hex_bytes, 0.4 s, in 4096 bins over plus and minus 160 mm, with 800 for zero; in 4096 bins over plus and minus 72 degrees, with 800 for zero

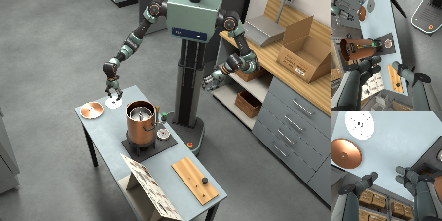R -303 1349 1385, 3 100 -8, 94 -5 -34, 39, tips 0 -28 145, 12 28 146, -12 27 147. L 286 1154 1282, -57 82 -6, 80 57 21, 23, tips 0 21 145, 12 -20 147, -12 -20 146. Base. Camera 2363, 2 73 69, 100 -3 0

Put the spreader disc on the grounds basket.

B5658DB4381C82C85BB0D800800800800800800800800800800800800800800800CFE800800800800800800800800800800800800
